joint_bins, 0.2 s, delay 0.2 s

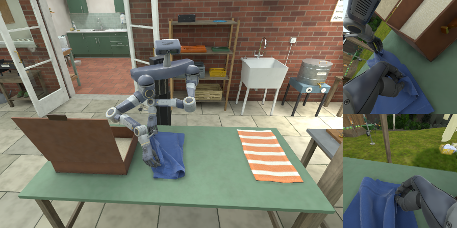R joints 92 61 -100 104 44 -45 73, 498 -350 856, 31 47 -83, 77 -64 -7, 0, tips 17 45 122, 23 58 126, 3 57 125, -13 52 122, -28 54 109. L joints -43 74 -96 89 38 -94 93, 180 -238 853, 8 11 -99, -78 63 1, 0, tips 18 -45 122, 23 -61 126, 3 -58 125, -13 -53 121, -28 -54 109. Torso joints 550. Base. Camera 1283 -702 1744, -74 43 -52, 51 86 -2

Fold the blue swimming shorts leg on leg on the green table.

129 128 127 128 128 129 127 0 128 128 128 128 128 128 128 128 128 128 127 128 128 127 128 125 128 128 125 129 127 127 0 128 128 128 128 128 128 128 128 128 128 128 128 128 128 128 128 128 128 128
